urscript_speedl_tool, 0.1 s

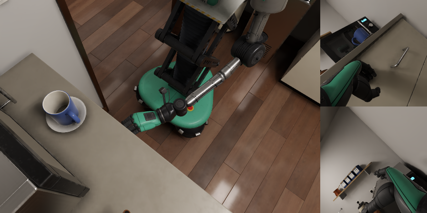R -258 203 511, 47 -3 -88, -87 -21 -45, 96, tips 15 -12 123, 21 106 124, 4 106 125, -13 107 122, -28 104 102. L -93 840 290, -58 74 -33, 74 65 16, 32, tips 14 -23 124, 21 -70 126, 4 -70 126, -11 -65 120, -26 -67 108. Camera 971, 3 90 43, 100 -4 0

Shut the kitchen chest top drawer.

speedl(in_tool([0.000, -0.001, 0.000, 0.00, 0.00, 0.00]), a=5) # right
rq_move(0) # right
set_thumb([0.000, 0.000, 0.000]) # right
set_index([0.000, 0.000, 0.000]) # right
set_middle([0.000, 0.000, 0.000]) # right
set_ring([0.000, 0.000, 0.000]) # right
set_little([0.000, 0.000, 0.000]) # right
speedl(in_tool([-0.001, 0.000, -0.004, 0.00, 0.00, 0.00]), a=5) # left
rq_move(170) # left
set_thumb([0.000, 0.000, 0.000]) # left
set_index([0.000, 0.000, 0.000]) # left
set_middle([0.000, 0.000, 0.000]) # left
set_ring([-0.005, -0.012, 0.003]) # left
set_little([-0.008, -0.014, 0.002]) # left
